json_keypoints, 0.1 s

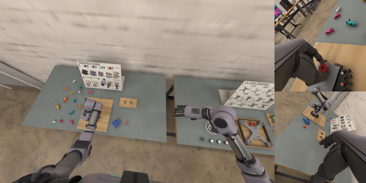R 340 -300 299, 0 0 -100, 18 98 1, 96, tips 15 -12 123, 26 105 124, 5 106 125, -16 106 122, -40 102 103. L 296 475 51, 0 0 -100, 78 -63 0, 10, tips 15 -28 124, 22 -63 126, 5 -44 74, -11 -40 66, -27 -38 59. Base. Camera 218 6 944, 39 4 -92, 11 -99 0
{"right": {"points": [339.5, -300.4, 418.8, 329.7, -356.9, 298.5, 350.1, -242.7, 299.1], "thumb": [15.0, -12.1, 123.0], "index": [25.9, 105.5, 124.4], "middle": [5.0, 106.4, 125.3], "ring": [-16.1, 106.2, 121.7], "little": [-39.7, 102.1, 103.2]}, "left": {"points": [296.3, 474.9, 171.5, 307.8, 465.3, 51.4, 284.4, 484.2, 51.5], "thumb": [14.6, -28.0, 124.4], "index": [21.8, -62.6, 125.7], "middle": [5.0, -43.6, 73.8], "ring": [-11.3, -40.2, 65.6], "little": [-27.1, -37.8, 58.9]}, "base": [0.0, 0.0, 0.000]}

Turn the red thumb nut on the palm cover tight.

{"right": {"points": [339.6, -300.4, 418.9, 329.7, -356.9, 298.6, 350.1, -242.7, 299.2], "thumb": [15.0, -12.0, 123.1], "index": [25.9, 105.4, 124.4], "middle": [5.0, 106.3, 125.3], "ring": [-16.1, 106.2, 121.8], "little": [-39.7, 102.0, 103.2]}, "left": {"points": [296.4, 474.7, 171.4, 303.9, 468.2, 51.4, 288.4, 480.9, 51.4], "thumb": [15.6, -35.0, 122.4], "index": [21.8, -57.6, 123.7], "middle": [5.0, -43.6, 71.3], "ring": [-11.3, -40.2, 63.0], "little": [-27.1, -37.8, 55.9]}, "base": [0.1, -0.1, 0.000]}
